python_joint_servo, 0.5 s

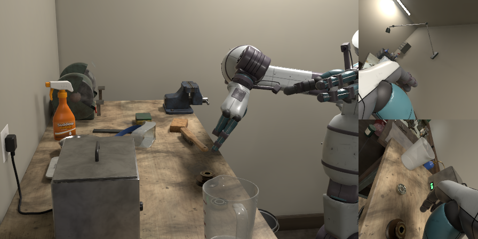R joints 131 23 -77 105 68 -73 12, 746 128 129, 34 -17 -92, 44 90 0, 65, tips 21 0 154, 21 117 155, 9 54 92. L joints 81 16 11 141 -24 -97 75, 643 449 349, 98 11 -13, 8 -97 -23, 119, tips 21 14 152, 30 -130 154, 6 -130 154. Torso joints 281. Camera 1049 1324 549, -14 -95 -28, -99 14 1
right.servo_j([2.291, 0.407, -1.345, 1.828, 1.192, -1.278, 0.214])
right.gripper.move(0.065)
right.move_thumb(0.021, 0.000, 0.154)
right.move_index(0.021, 0.117, 0.155)
right.move_middle(0.009, 0.054, 0.092)
left.servo_j([1.419, 0.278, 0.184, 2.460, -0.420, -1.692, 1.304])
left.gripper.move(0.119)
left.move_thumb(0.021, 0.014, 0.152)
left.move_index(0.030, -0.130, 0.154)
left.move_middle(0.006, -0.130, 0.154)
torso.move(0.281)

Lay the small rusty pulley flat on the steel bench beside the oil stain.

right.servo_j([2.314, 0.426, -1.318, 1.867, 1.225, -1.317, 0.229])
right.gripper.move(0.068)
right.move_thumb(0.021, -0.002, 0.154)
right.move_index(0.021, 0.118, 0.155)
right.move_middle(0.009, 0.054, 0.093)
left.servo_j([1.419, 0.278, 0.184, 2.461, -0.420, -1.694, 1.303])
